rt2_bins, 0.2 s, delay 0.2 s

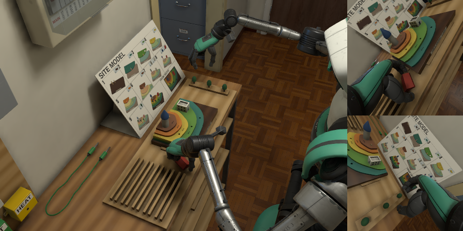R 603 -298 136, -1 0 -100, 86 51 -1, 48, tips 15 15 124, 24 79 126, 7 78 126, -10 40 66, -21 39 59. L 506 125 34, 0 1 -100, -89 46 1, 65, tips 15 -7 124, 24 -86 125, 6 -87 125, -10 -40 66, -22 -39 59. Base. Camera 190 780 973, 33 -63 -70, -90 -43 -4

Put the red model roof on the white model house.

0 128 128 128 128 128 128 127 128 128 128 128 128 128 128 128 128 128 128 128 128 128 128 128 128 128 128 128 128 119 128 120 128 128 136 127 128 135 128 128 128 128 128 128 128 128 128 128
